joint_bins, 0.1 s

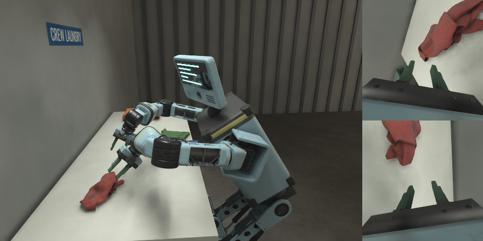R joints 133 21 -91 87 72 -80 -23, 652 -73 954, 51 1 -86, 86 1 51, 45. L joints 140 29 -107 109 54 -86 14, 617 151 942, 71 25 -66, -62 -23 -75, 41. Torso joints 321. Base. Camera 348 1156 1489, -3 -96 -29, -100 4 -2

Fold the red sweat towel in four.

128 128 128 128 128 128 128 105 128 128 128 128 128 128 128 96 128 129 132 129
